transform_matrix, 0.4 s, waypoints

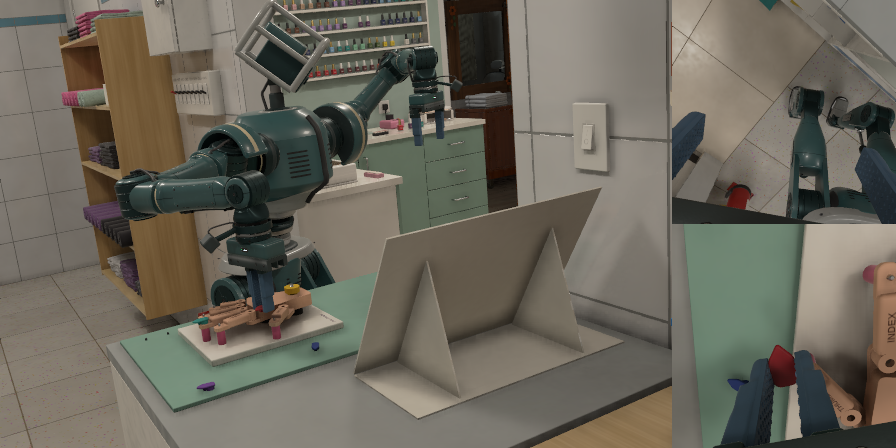R 403 -543 104, 1 0 -100, -99 15 -1, 17. L 307 281 278, 0 0 -100, 0 -100 0, 110. Base. Camera 1291 -1471 529, -59 78 -22, 81 58 -11
right matrix: -0.149 -0.989 0.007 0.403 -0.989 0.149 -0.004 -0.543 0.003 -0.007 -1.000 0.104; gripper: 0.017
left matrix: 1.000 -0.001 -0.001 0.307 -0.001 -1.000 0.000 0.281 -0.001 0.000 -1.000 0.278; gripper: 0.110
base: 0.000 0.000 0.000

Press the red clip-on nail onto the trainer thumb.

right matrix: 0.347 -0.938 0.003 0.393 -0.938 -0.347 -0.002 -0.512 0.003 -0.002 -1.000 0.103; gripper: 0.000
left matrix: 1.000 0.000 -0.001 0.307 0.000 -1.000 -0.001 0.281 -0.001 0.001 -1.000 0.278
